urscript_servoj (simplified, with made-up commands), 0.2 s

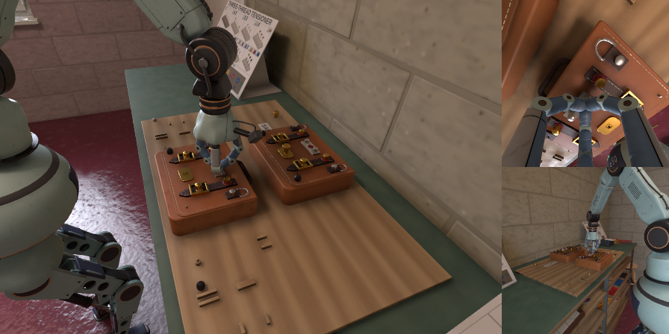R joints 47 27 107 9 41 139, 314 -350 85, 1 0 -100, -98 21 -1, 0, tips 0 -7 134, 6 4 134, -7 4 134. Torso joints 279. Base. Camera 22 -775 503, 52 57 -63, 75 -66 3
servoj([0.8195, 0.4655, 1.8677, 0.1511, 0.7159, 2.4199])
rq_move(255)
set_thumb([0.000, -0.007, 0.134])
set_index([0.006, 0.004, 0.134])
set_middle([-0.007, 0.004, 0.134])
set_torso([0.279])
set_base([0.000, 0.000, 0.0000])

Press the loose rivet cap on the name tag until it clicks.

servoj([0.8172, 0.4843, 1.8676, 0.1536, 0.6989, 2.4184])
set_thumb([0.000, -0.004, 0.131])
set_index([0.000, 0.001, 0.130])
set_middle([-0.001, 0.001, 0.130])
